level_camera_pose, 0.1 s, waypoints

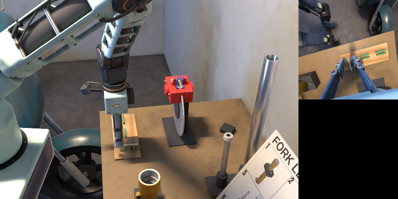R -99 744 813, 0 100 0, -13 0 99, 30. Base. Camera 810, -1 60 80, 100 1 0
R475686453500600500487500599030 B500500500

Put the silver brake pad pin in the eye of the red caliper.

R475689453499600500488500599030
